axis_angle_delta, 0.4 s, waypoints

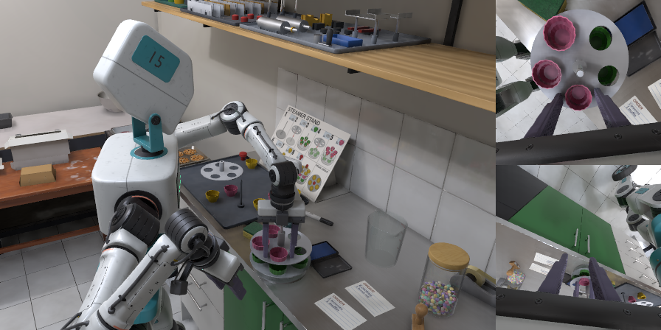R 263 -369 212, 34 37 -86, -73 68 0, 44. L 427 -107 99, 0 0 -100, 99 -13 0, 65. Base. Camera 197 -1117 878, 12 89 -43, 99 -12 2

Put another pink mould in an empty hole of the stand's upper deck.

right position: 0.0 0.0 0.0
left position: -0.6 0.2 2.3; rotation: -0.57 -0.81 -0.10 0.1
